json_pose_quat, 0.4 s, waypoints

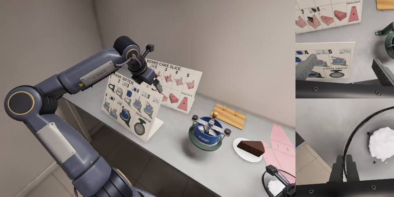R 415 -284 71, 12 -6 -99, 87 -47 14, 6. L 461 328 354, 49 -9 -87, -18 -98 0, 110. Base. Head 35 42. Camera 41 48 722, 61 43 -67, 57 -82 0
{"right": {"position": [0.415, -0.284, 0.071], "rotation": [0.058, 0.858, 0.509, 0.038], "gripper": 0.006}, "left": {"position": [0.461, 0.328, 0.354], "rotation": [0.023, 0.962, -0.086, 0.257], "gripper": 0.110}, "base": [0.000, 0.000, 0.000], "head": [0.612, 0.731]}

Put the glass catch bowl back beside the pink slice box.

{"right": {"position": [0.419, -0.331, 0.074], "rotation": [0.070, 0.866, 0.493, 0.041], "gripper": 0.000}, "left": {"position": [0.461, 0.328, 0.355]}}
